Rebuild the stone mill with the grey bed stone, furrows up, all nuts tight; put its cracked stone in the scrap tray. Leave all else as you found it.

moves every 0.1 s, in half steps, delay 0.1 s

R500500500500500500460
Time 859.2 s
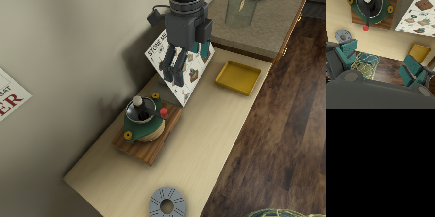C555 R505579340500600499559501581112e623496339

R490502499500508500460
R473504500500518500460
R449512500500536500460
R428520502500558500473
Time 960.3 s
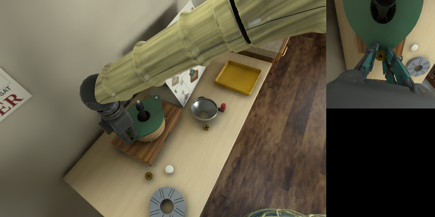C555 R452633321500600501586501449023e558519307

R500500500499384497500
R500500500499384497500e514528574
R500500500499382497500
R500500500499384497500
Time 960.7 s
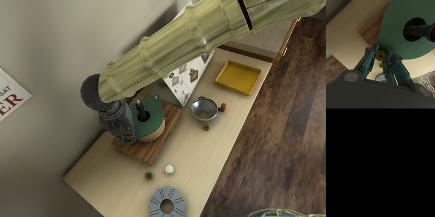C555 R452633321499600501594501535023e562524323

R500500500499384497500e509538562
R500500500499384497500
R500500500499384497500
R500500500499386497500e505540548
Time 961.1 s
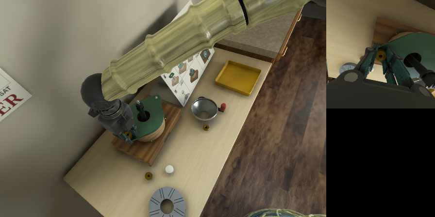C555 R452633321499600500533500594023e564532335

R498500499501388498500
R500500500501390498500e504540541
R500500500501390498500
R500500500499392497500
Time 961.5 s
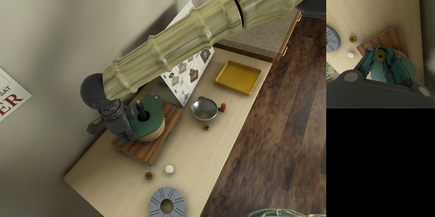C555 R453633321500600500451499587023e565540344

R500500500498394499500e502536532
R500500500498394499500
R500500500499394497500e501538528
R500500500501394498500
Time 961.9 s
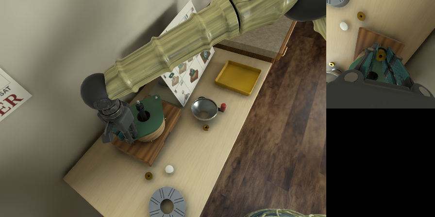C555 R453633321499600500403499524023e566547350

R500500500499394497500e501534521
R500500500499394497500
R500500500501394498500e500534519
R500500500501394498500
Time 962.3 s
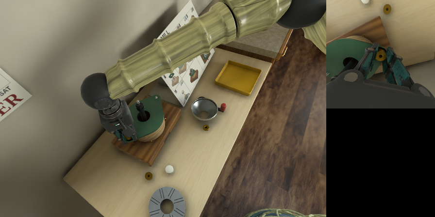C555 R453633322499600500415499447023e566554355

R500500500501394498500e498530514
R500500500501408498511
R500500500501448498500
R501500498501484498500
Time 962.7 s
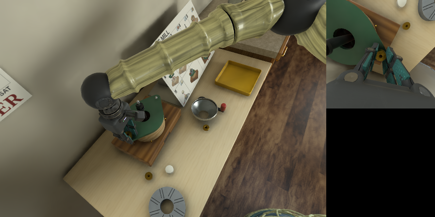C555 R453633322499600500471500404032e566559358

R501500496
R501500498500514500500
R501500498500554500500e498488493
R501500498500590500500
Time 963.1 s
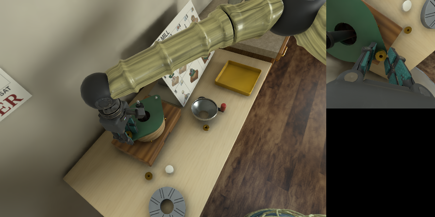C555 R453633322500600500464500407034e566558357

R499500497500604500500e499474485
R500498500500606500500
R502498501500606500500e499472483
R500498500502606501500
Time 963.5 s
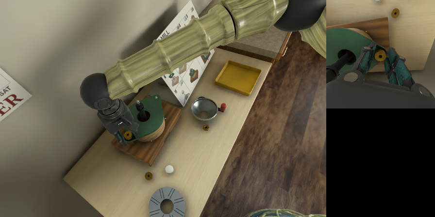C555 R453633322500600500409500459034e566551353

R499500497502606501500e499470479
R499498497499608502500
R500500500499606502500e499468477
R500500500500606500500
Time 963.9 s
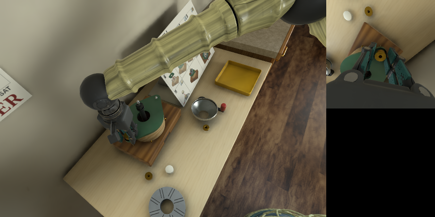C555 R452633321500600500408500538034e566544348

R501498498500606500500e497468472
R500498500502610501500
R500500500502612501500e495466465
R500498500500610500500
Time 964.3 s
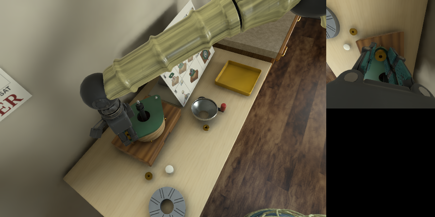C555 R452633321500600500465500594034e565537341

R501500498500610500500
R500498500502612501500e493464456
R501498498502612501500
R500500500499612502500
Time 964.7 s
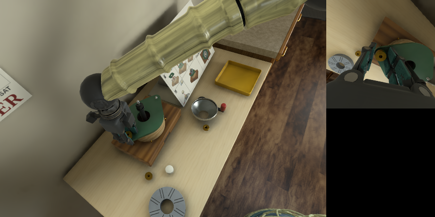C555 R452633321500600500547500588034e563529331

R500500500499614502500e490470446
R500498500502616501500
R500498500502612501486e487474441
R499498497500574500500
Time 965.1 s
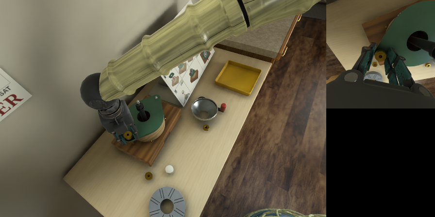C555 R452633321500600500598500521033e561523318

hold
hold
R500500500500494500500
R500500500500456500493
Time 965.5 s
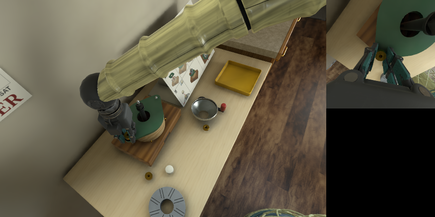C555 R452633321500600500600500500025e560522317

R500500500500410500504
R500500500500386500500e513530563
R500500500498382499500
R500500500499384497500
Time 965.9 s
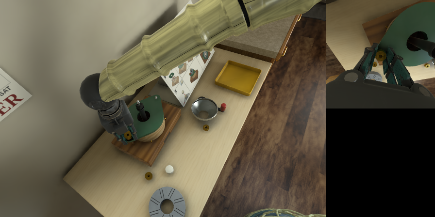C555 R452633321500600501579500562025e563527328

R501500498499386497500e509536556
R501500498498388499500
R501500498498388499500e507538549
R500500500498388499500
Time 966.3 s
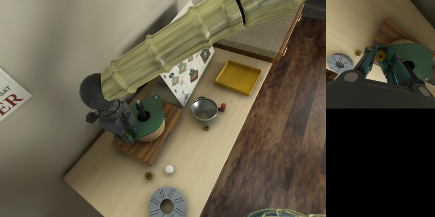C555 R452633321500600500504500600025e564535339

R500500500498390499500e506540540
R500500500500390500500
R500500500500392500500e505538535
R500500500498392499500
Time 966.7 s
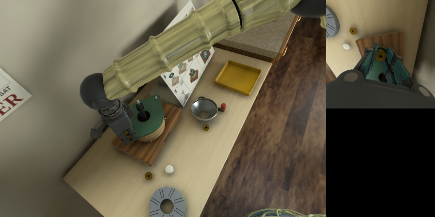C555 R452633321500600501429499570024e566543347

R500500500498394499500e503534528
R500500500501394498500e502536526
R500500500501394498500
R500500500498394499500e501532521
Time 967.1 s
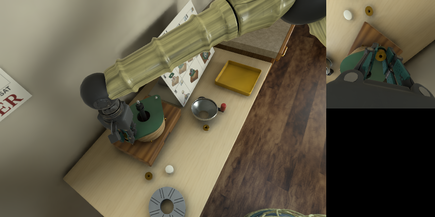C555 R453633321500600501400500496024e566550352

R500500500498394499500
R500500500501394498500e502534520
R500500500501394498500
R500500500500396500500
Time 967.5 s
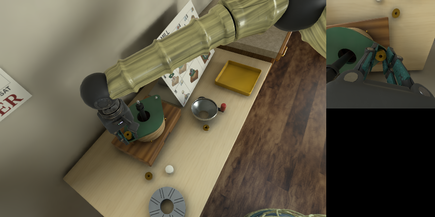C555 R453633322500600500433500426024e566557356

R500500500500422500504e501520511
R500500500500462500500
hold
hold
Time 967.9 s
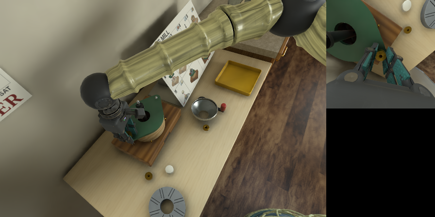C555 R453633322499600500474500403024e566559358

hold
hold
R500500500500502500510
R500500500500502500509
hold
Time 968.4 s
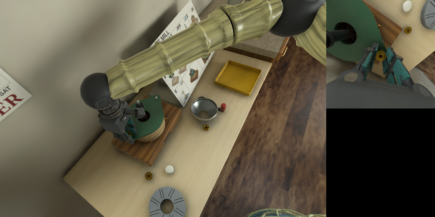C555 R453633322500600500473500404033e566559358

hold
R501498498500524500500
R501498498500566500500e499484491
R501498498500596500500
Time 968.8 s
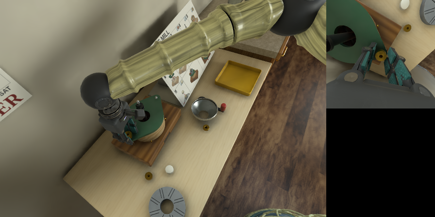C555 R453632322500600500451500413033e566557357

R500500500500604500500e501474485
R500498500499606502500
R500500500500606500500e499472483
R501500498500606500500
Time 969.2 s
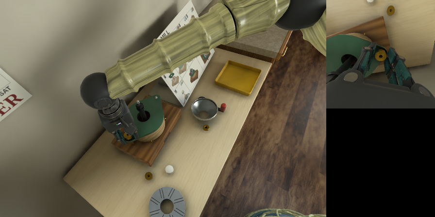C555 R453632322500600500403500474033e566551353

R501500498500606500500e498470480
R500498500502606501500
R500498500502606501500e497470476
R499500497501606503500
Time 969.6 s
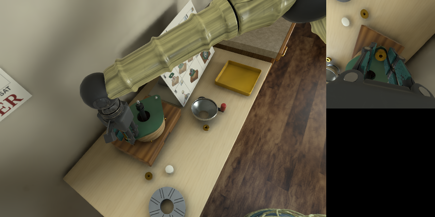C555 R453633321500600500414500552033e565544348

R500500500499606502500
R500498500500608500500e497468470
R501498498500610500500
R500500500500612500500
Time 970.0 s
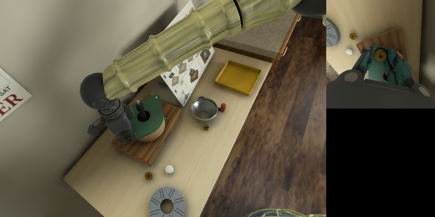C555 R452633321500600500480500598033e565537341

R500498500502612501500e495466458
R501498498502610501500
R499500497499610502500
R500498500499614502500e491466451
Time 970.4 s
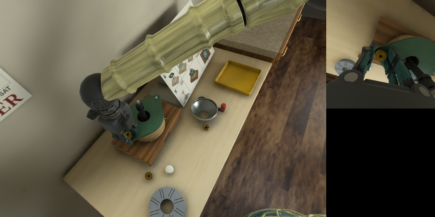C555 R452633321500600500560500580033e563529331

R500498500500616500500
R500500500502616501500e487470441
R500500500502616501500
R501498498500616500500
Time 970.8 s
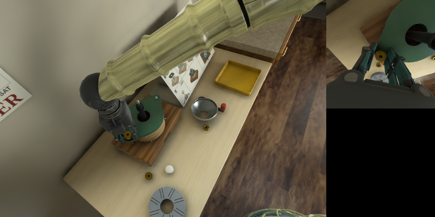C555 R452633321500600500600500504033e561522318

R501498498500618500500e486480434
R500498500502616501500
R499500502502602501486
R500498500500558500500
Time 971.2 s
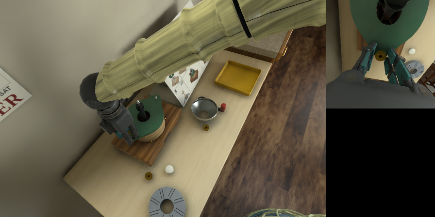C555 R452632321500600500569500428027e557519303

hold
R500500500
R500500500502484501500e504500514
R500500500500440500495
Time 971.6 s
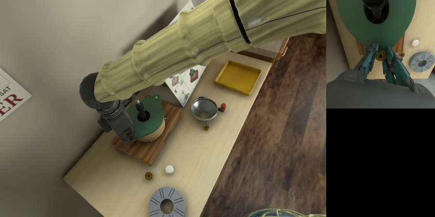C555 R452632321500600500567500426023e557519303

R500500500498400499500
R500500500498384499500e517518571
R500500500498382499500
R500500500498384499500e516528573
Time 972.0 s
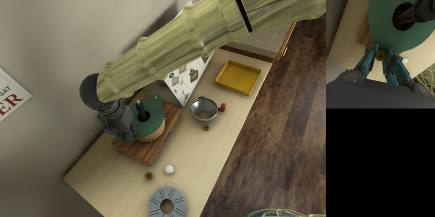C555 R452632321500600501600500497023e560522316

R500500500499384497500
R500500500499384497500e512536567
R498500499499384497500
R498500499498386499500
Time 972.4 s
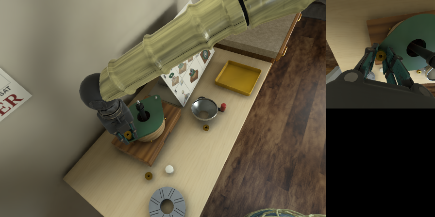C555 R452632321500600501566499575023e563528330

R500500500498388499500e508538553
R500500500498388499500
R500500500498388499500e506540546
R498500499501388498500
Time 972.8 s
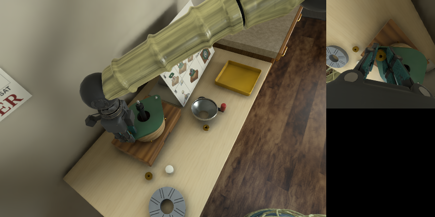C555 R452632321500600500486500599023e565536340

R498500499499390497500e504540539
R498500499498392499500
R500500500498394499500e504536533
R500500500500394500500
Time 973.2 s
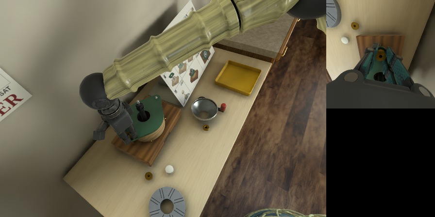C555 R452632321500600500418500557023e566544348

R500500500498394499500e504536527
R500500500499394497500
R500500500501394498500e500534521
R500500500500394500500
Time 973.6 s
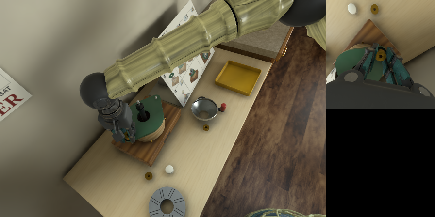C555 R453632321500600501402500480023e566551353

R500500500498394499500e500532519
R500500500501394498500
R500500500501394498500e501532517
R500500500501398498510
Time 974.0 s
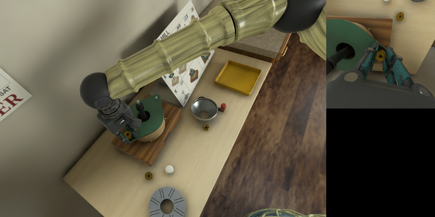C555 R453632322500600500446500416023e566558357

R500500500501434498500
R501500498498476499500
hold
R500500500500504500500
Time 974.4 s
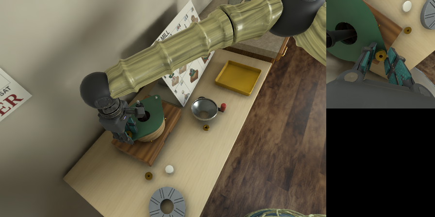C555 R453632322500600500473500404033e566559358

R500500500500540500500e497492495
R499500497500582500500
R499498497500602500500e499474485
R501498498502606501500
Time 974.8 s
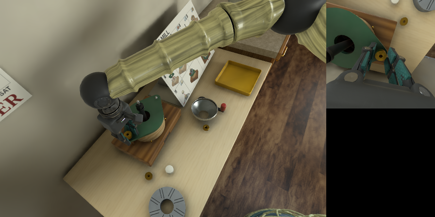C555 R452632321500600500430500429033e566556356

R500498500502606501500e501474485
R501500498500606500500
R500500500499606502500
R500498500499606502500e500468479
